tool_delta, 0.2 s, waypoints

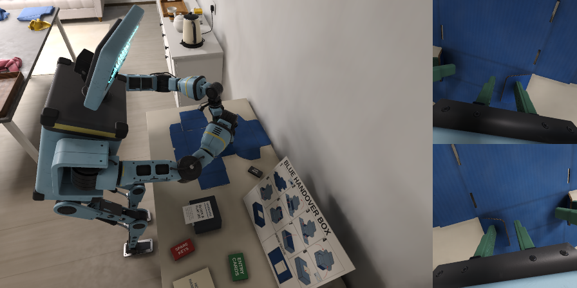R 63 945 842, -5 98 18, -28 -19 94, 38. L 23 944 974, 6 98 -18, -28 19 94, 38. Base. Camera 997, 2 75 66, 100 -3 0

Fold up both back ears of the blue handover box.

R501506524496500500500 L499494524506500500500 B499500500
